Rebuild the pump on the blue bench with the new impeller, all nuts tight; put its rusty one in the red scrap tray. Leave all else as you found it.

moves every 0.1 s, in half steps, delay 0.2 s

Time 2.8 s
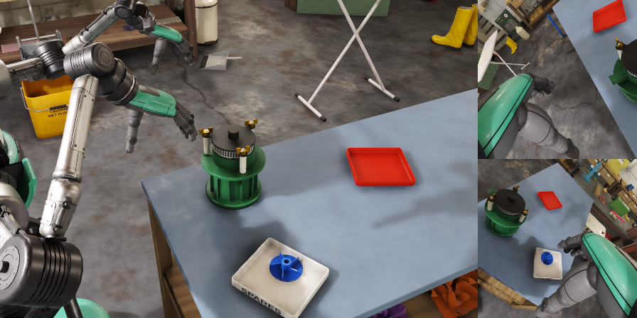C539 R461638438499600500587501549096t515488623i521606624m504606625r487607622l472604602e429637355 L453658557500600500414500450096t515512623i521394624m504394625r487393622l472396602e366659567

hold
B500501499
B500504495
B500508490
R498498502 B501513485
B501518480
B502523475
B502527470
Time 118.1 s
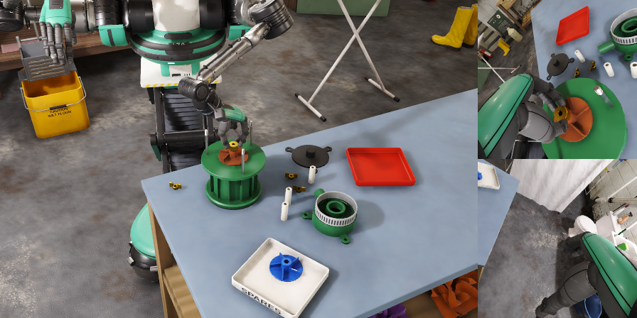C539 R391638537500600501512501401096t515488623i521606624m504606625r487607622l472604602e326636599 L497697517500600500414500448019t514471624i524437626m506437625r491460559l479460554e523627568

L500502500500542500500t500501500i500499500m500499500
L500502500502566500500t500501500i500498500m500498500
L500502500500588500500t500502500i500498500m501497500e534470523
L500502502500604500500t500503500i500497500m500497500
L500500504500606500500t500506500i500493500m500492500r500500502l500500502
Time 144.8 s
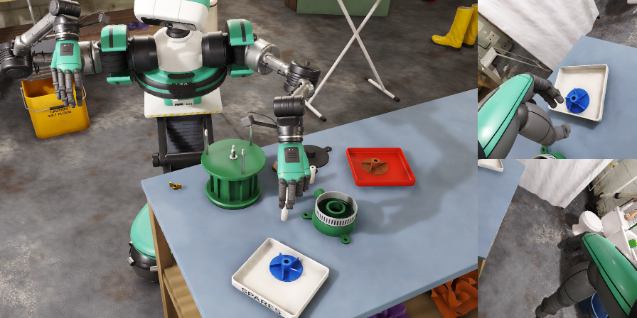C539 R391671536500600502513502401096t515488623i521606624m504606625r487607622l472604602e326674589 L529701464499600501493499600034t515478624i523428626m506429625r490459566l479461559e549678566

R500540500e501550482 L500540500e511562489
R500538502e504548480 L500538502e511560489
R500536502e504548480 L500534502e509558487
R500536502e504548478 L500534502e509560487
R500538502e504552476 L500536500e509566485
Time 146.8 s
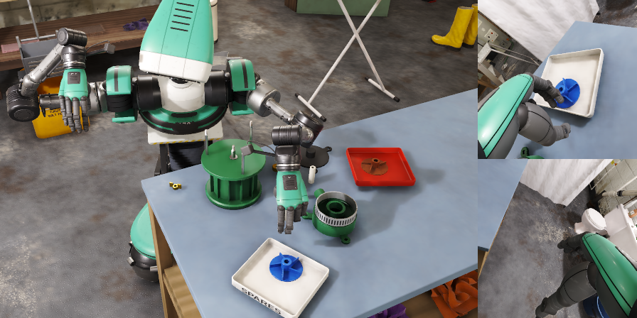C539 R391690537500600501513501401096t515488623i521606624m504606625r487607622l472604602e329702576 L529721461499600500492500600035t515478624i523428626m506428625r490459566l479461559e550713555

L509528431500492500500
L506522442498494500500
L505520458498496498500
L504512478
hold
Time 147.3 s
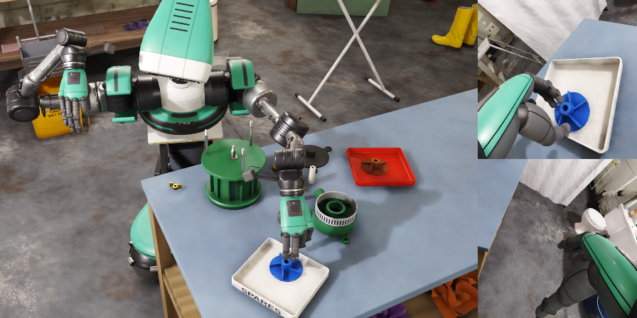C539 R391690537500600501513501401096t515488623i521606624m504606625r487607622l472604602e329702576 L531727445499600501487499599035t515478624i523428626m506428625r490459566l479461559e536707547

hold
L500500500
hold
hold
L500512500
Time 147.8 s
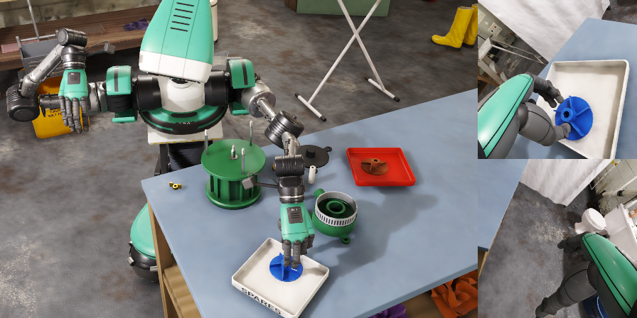C539 R391690537500600501513501401096t515488623i521606624m504606625r487607622l472604602e329702576 L531728443500600500486500599035t515478624i523428626m506428625r490459566l479461559e535707547

L500524500500498502500
L502530500
L500524500
L500514500
hold
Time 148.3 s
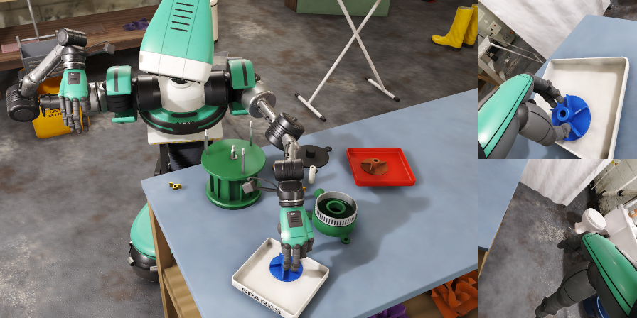C539 R391690537500600501513501401096t515488623i521606624m504606625r487607622l472604602e329702576 L532733443499600500485500599035t515478624i523428626m506428625r490459566l479461559e536710548

hold
hold
L500502500t499501500
hold
L502504500
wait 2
Lt500495500i500507499m500506500
Lt500489500m500511500
Li500506500m500507500
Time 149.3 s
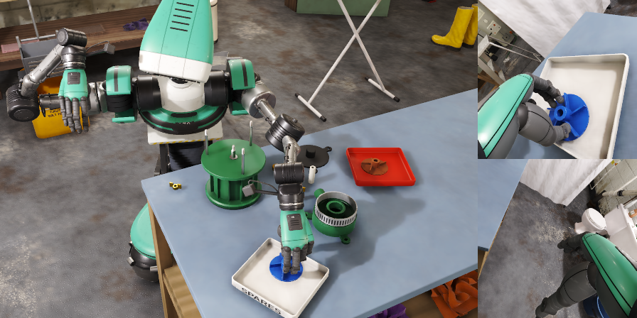C539 R391690537500600501513501401096t515488623i521606624m504606625r487607622l472604602e329702576 L531734443499600500485500599035t515478624i523428626m506428625r490459566l479461559e536710547

L500504500t500495500i500505500m500498499
Lt500501500i500504500
L500504500t500495498i500502499m500505498
Lt501485496i499506498m499512498r500500497l500499498
Lt502476492i499510497m499515496l501500497
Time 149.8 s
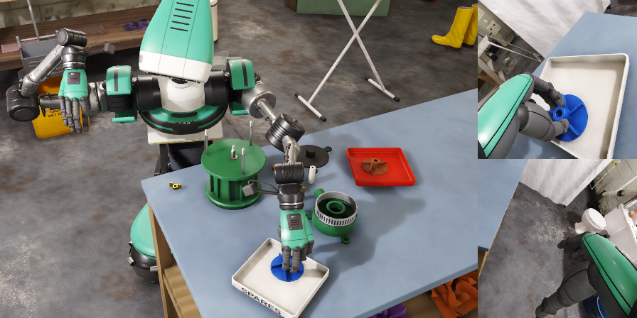C539 R391690537500600501513501401096t515488623i521606624m504606625r487607622l472604602e329702576 L532734443499600500485500599022t515471625i523437626m506431625r490459566l479461559e536710548

Lt503475491i499511497m499513496r500500497l501499497
Li498511496m500513495r500500497l501499498
L502492500r500500497l501500498
L502474500t502476491r500500497l500500498
L500454504t501479492i499508497m500512495r500500497l500500498
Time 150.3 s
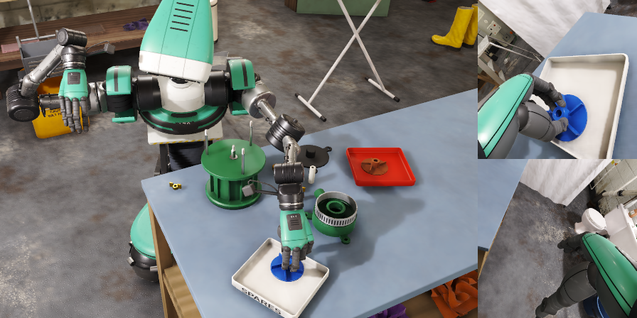C539 R391690537500600501513501401096t515488623i521606624m504606625r487607622l472604602e329702576 L531734443499600500485500599016t516468624i524439625m506436625r490459562l479460556e536710548

L497440510500502500500t501483494i499505498m500510496l500500498
L496442530r500499497l500499498
L493448560500504500500l500499498e556508528
L494460584500506500500t501482494i499507498m499511496
L493464594500506500500t501480493i499508498m499512495r499499498l500499499
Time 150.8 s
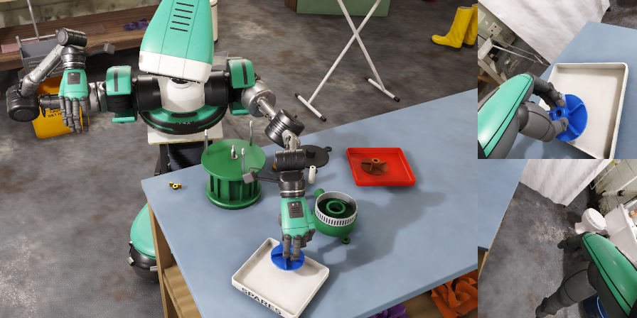C539 R391690537500600501513501401096t515488623i521606624m504606625r487607622l472604602e329702576 L531722447500600500486500599016t516468624i524438625m506436625r490459558l479459552e540707549

L492470584t502478492i498510497m499514494
L493478564502504500500t502476491r500499499
L495488538
L499494518
Lt501480493i499508498m501513495
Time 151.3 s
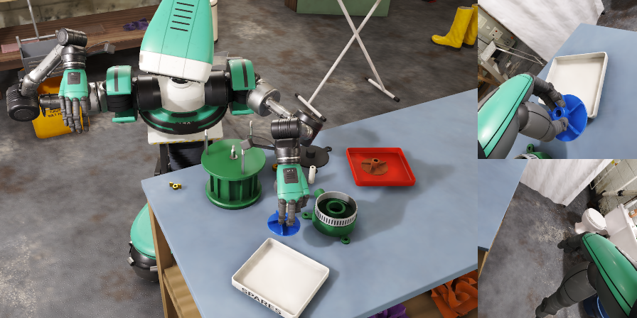C539 R391690537500600501513501401096t515488623i521606624m504606625r487607622l472604602e329702576 L529715466500600499490501600015t516468624i523438625m505436625r490458556l478458551e553712558

Lt500484495i499506499m501511496
Li499506498
hold
hold
hold
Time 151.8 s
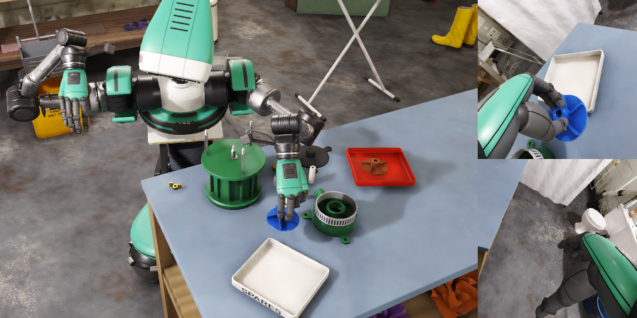C539 R391690537500600501513501401096t515488623i521606624m504606625r487607622l472604602e329702576 L529714467500600500491500600016t515469624i524438625m506436625r490458556l478458551e553712558

L500498500
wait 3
R500496502 L498494502
R500486504e500488504 L498484502498500500500e496490502
R500474504498500500500e499474508 L500468504e490478505
R500460506e499460516 L500454504e483464507
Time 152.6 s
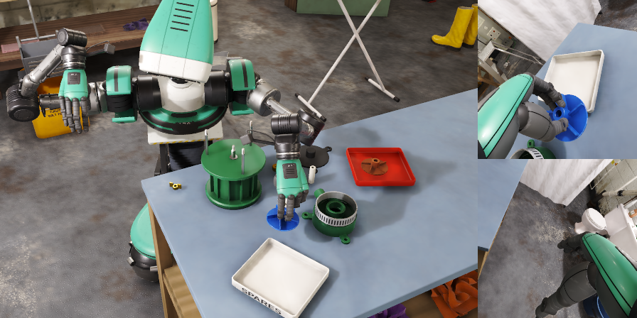C539 R391690537500600501513501401096t515488623i521606624m504606625r487607622l472604602e329701575 L529714467500600500491500600016t515469624i524438625m506436625r490458556l478458551e552711557

R500454506e501456510 L500448506e479456506
R500446504e506452498 L500446502e477452506
R502446500e506454498 L500446500498500500500i499505499m500512495e479450508
R500452500e501452510 L500454500e483450511
R500456502498500500500e499454518 L500456502e483450513
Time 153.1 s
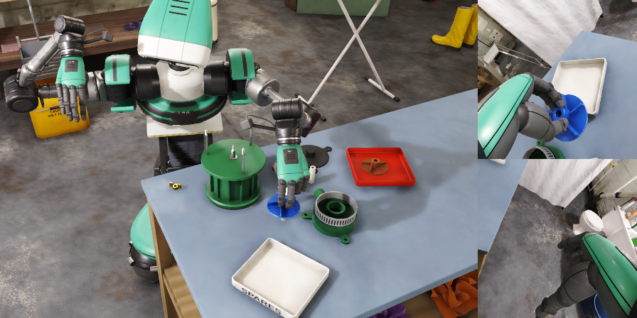C539 R391679538500600500513500401096t515488623i521606624m504606625r487607622l472604602e330690576 L529701468500600499491501600016t515469624i524438625m506436625r490458556l478458551e548700559

R500454502e499450518 L500454502e481446511
R500452500e499448516 L498452500e481442511
R500452500e499448514 L500454500e483442511
R500454500e499450514 L500456500e483444511
R500454500e501450512 L500456500e481444509
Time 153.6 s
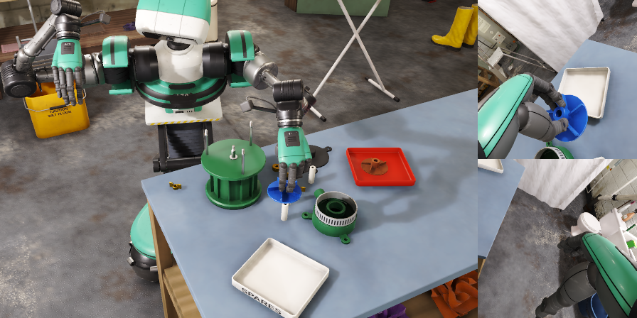C539 R391667538501600499513499401096t515488623i521606624m504606625r487607622l472604602e330678580 L529689468500600498491502600016t515469624i524438625m507436625r490458556l478458551e543686562

R500454498e499450512 L500454500e481444509
R500458500e499450516 L500458500e481446509
R500456498e499450514 L500456500e481444509
R500452500e501448510 L500456498e479442508
R500452498e501448508 L500454498e479440508
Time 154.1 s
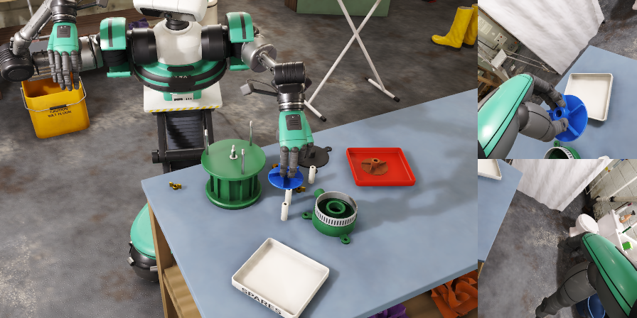C539 R391655538500600499513499401096t515488623i521606624m504606625r487607622l472604602e330665583 L529678468500600499491501600016t515469624i524438625m507436625r490458556l478458551e538672564

R500454498502500500500e501450508 L500456500e479440506
R500454498e502450506 L500454500e479440506
R500452498e502450506 L500456498502500500500t502484495i499505498m499513494e477442506
R502458498e502456506 L500462498e480448504
R500468498e499464510 L500472500e484458505
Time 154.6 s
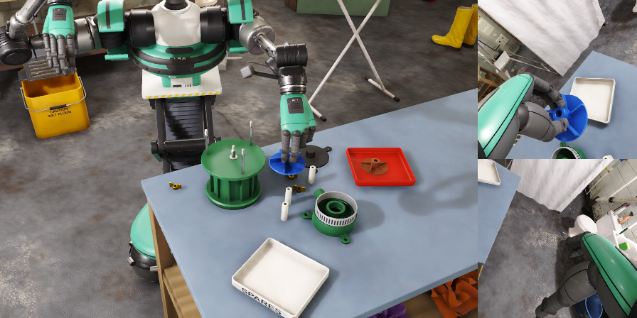C539 R391643538500600500513500401096t515488623i521606624m504606625r487607622l472604602e330652585 L529666467500600499491501600016t515469624i524438625m507436625r490458556l478458551e533656566

R500480498e497470516 L500482498e486470505
Re497482512 L500492498
L500502500
hold
hold
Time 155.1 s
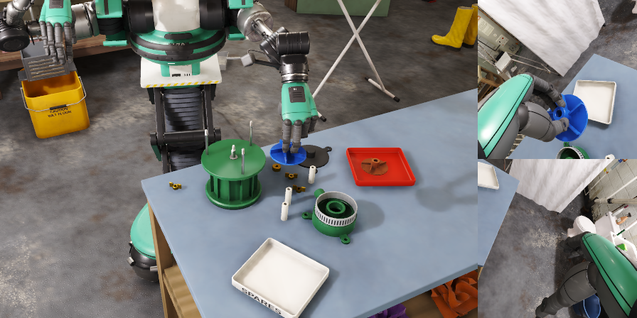C539 R391638537500600500513500401096t515488623i521606624m504606625r487607622l472604602e330647587 L529662467500600500491500600016t516469624i524438625m506437625r490458556l478458551e530650567

hold
hold
L488500521
L473506542t500483495
L457514569
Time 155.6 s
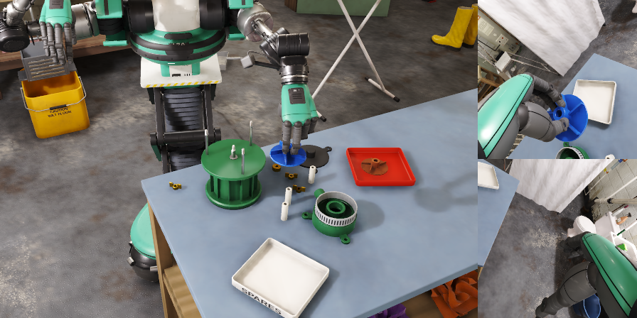C539 R391638537500600500513500401096t515488623i521606624m504606625r487607622l472604602e330647587 L529662467500600500491500600016t516469624i524438625m506437625r490458556l478458551e531652567

L447514586t500481493i499506498m499513493
L440518600t500478492i498507498m499515493
L436520601t501476491i498508497m499516492
L434528601
L436534599
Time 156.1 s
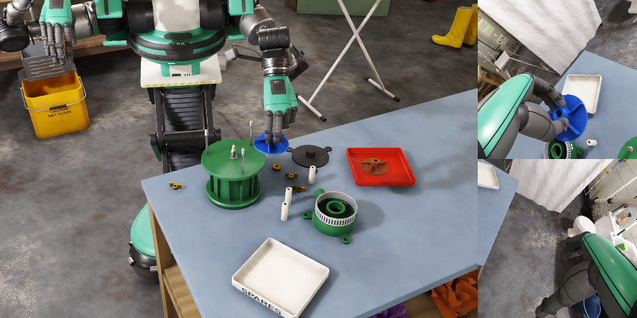C539 R391638537500600500513500401096t515488623i521606624m504606625r487607622l472604602e330647587 L517666486500600499491501600016t516469624i523438625m505437625r490457556l478458551e539670575

L440546596t500477491
L443554590
L450566580
L457572567
L470568546
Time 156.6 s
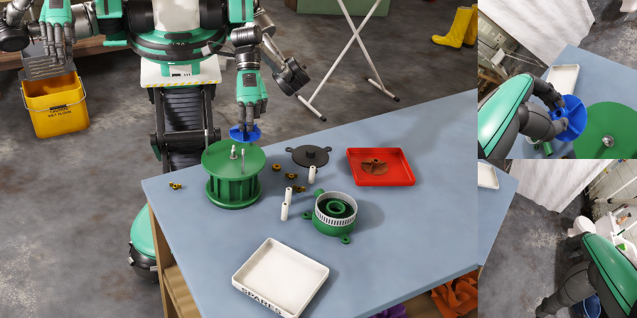C539 R391638537500600500513500401096t515488623i521606624m504606625r487607622l472604602e330647587 L502677510500600499491501600015t516468624i523439624m505437625r490457556l478458551e542685585

L484552525t499481494i499506499m501515493
L493528510t498485495i500504499m501512494
L498510502502500500500m501512495
L500500500t499484495i499504499
hold
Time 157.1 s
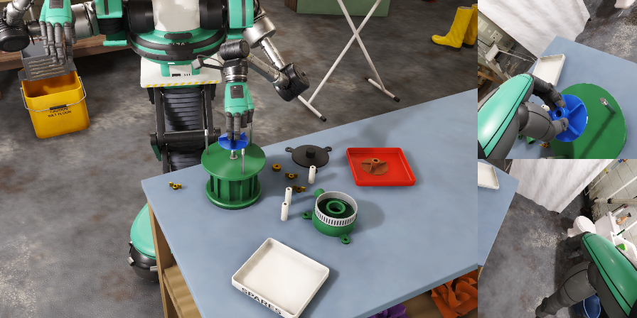C539 R391638537500600500513500401096t515488623i521606624m504606625r487607622l472604602e330647587 L497690518500600500491500600016t515469624i524439625m506437625r490457556l478458551e543691592

hold
L500500500
L500506498502500502500t502483495i499503499
L500510496504500502500
L500510498
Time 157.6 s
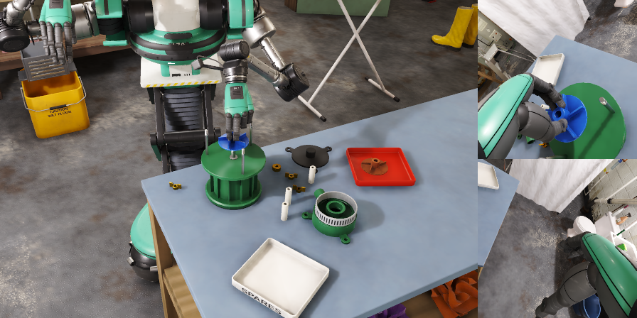C539 R391638537500600500513500401096t515488623i521606624m504606625r487607622l472604602e330647587 L497690518500600500491500600016t513469624i523439625m507437625r490457556l478458551e543691592

L500510500
L500512502
L500512500
L500510500
L500510500
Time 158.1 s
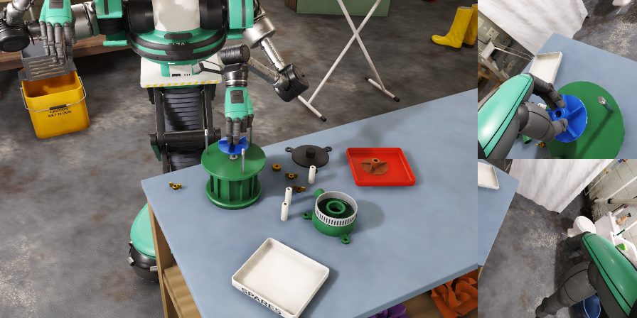C539 R391638537500600500513500401096t515488623i521606624m504606625r487607622l472604602e330647587 L497693518499600502491498600016t514469624i523439625m507437625r490457556l478458551e543692593

L500510500
L500512500
L500512500
L500512502t503483495
L500510500
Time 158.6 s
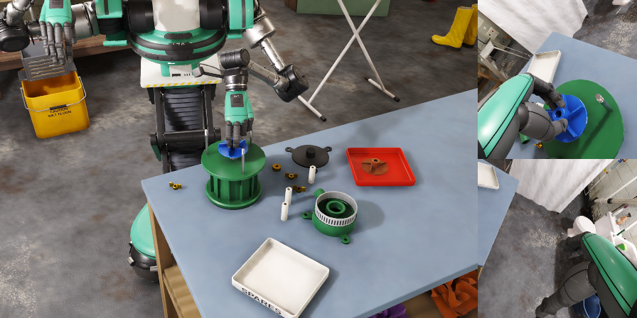C539 R391638537500600500513500401096t515488623i521606624m504606625r487607622l472604602e330647587 L496696518499600502491498600016t514469624i523439625m507437625r490457556l478458551e543693594

L500514500t503481494i499504499m499513494
L500518500t503479492i499505498m499514493
L500516502t503476492i499507498m499516493
L500514502t503476491
L500514502
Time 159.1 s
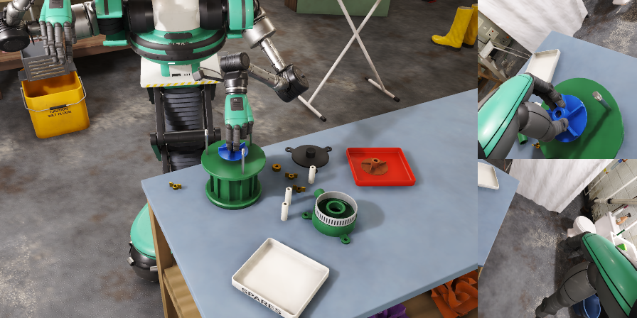C539 R391638537500600500513500401096t515488623i521606624m504606625r487607622l472604602e330647587 L497699517499600502491498600016t515468624i523439625m506436625r490457556l478458551e543694595

L500514502t502478492m500517492
L500514500
L500514500
L498516502
L498516502
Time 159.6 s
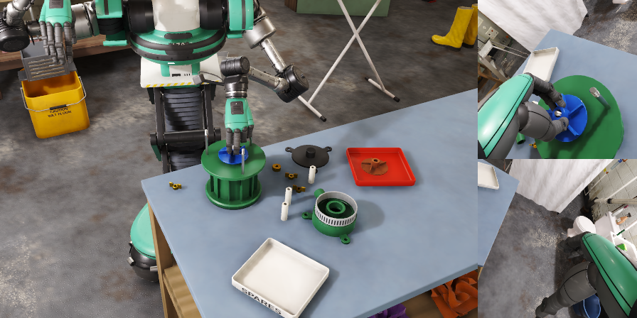C539 R391638537500600500513500401096t515488623i521606624m504606625r487607622l472604602e330647587 L497702517499600502491498600015t516468624i524439625m507436625r490457556l478458551e544695597

L498514502
L500500500500500500500
L498500500502500500500
hold
hold
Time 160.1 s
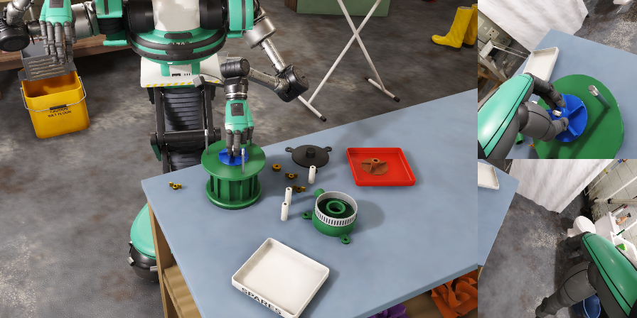C539 R391638537500600500513500401096t515488623i521606624m504606625r487607622l472604602e330647587 L497702517500600501491499600015t516468624i524439625m507436625r490457556l478458551e544696597

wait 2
Lt501482494i499506498m499514494
Lt500493498i499502499m500505498
Lt500501500i500499500m500499500
Lt500501500
Lt500501500i500498500m500498500
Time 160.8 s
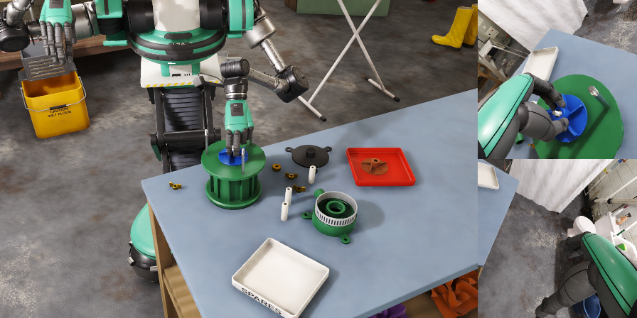C539 R391638537500600500513500401096t515488623i521606624m504606625r487607622l472604602e330647587 L497702517499600502490498600018t516470624i524438625m507435625r490457556l478458551e544696597

Lt500502500i500497500m500498500
Lt500505500i500494500m500495500r500500501l500500501
Lt500508500i500491500m500492500r500500503l501502503
Lt500509500i500490501m500495501r500501503l501502505
Lt500507500i500492501m500499501r500502507l500501503
L500498500m500501500l500500502
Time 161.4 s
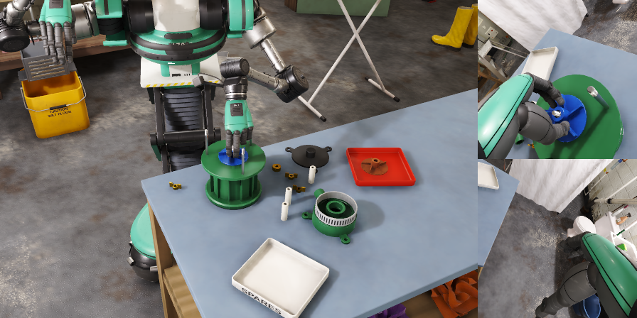C539 R391638537500600500513500401096t515488623i521606624m504606625r487607622l472604602e330647587 L496702517499600502491498600034t515477624i524429625m507427625r490458559l479460554e543696597

L500482500r499500504l500500502
L500462500t500499500m500501500r500500503l501501504
L504446502500502500500t500489499i500506499m500505499r500500501l500501502
L510440507t500498500i500503500m499500500r500501501l500501502
L529436520500504500500t500494499i500504499m500502499l500500501
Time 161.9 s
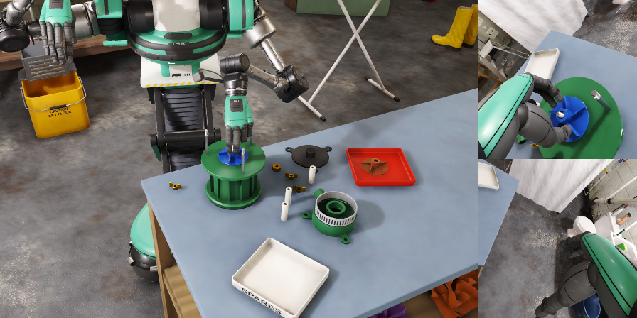C539 R391638537500600500513500401096t515488623i521606624m504606625r487607622l472604602e330647587 L497696518499600502491498600035t515478624i524426626m507430625r490460565l479461558e543694594

L549436536500504500500t500503500i500500501m500498500r500500501
L566446549500506500500i500500501e566464533
L574462556500506500500i500499500m500498501e590448557
L578492556500506500500e590458585
L576526556500506500500
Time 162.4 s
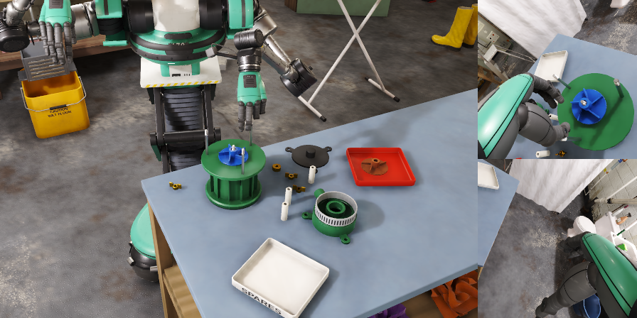C539 R391638537500600500513500401096t515488623i521606624m504606625r487607622l472604602e330647587 L509682527500600501495499600033t515477624i524429626m506429625r490460566l479461559e555686599

L568562551500506500500
L561582547500506500500e530510627
L551596540500506500500e513516617
L544602533500506500500e500516606
L532610527500506500500
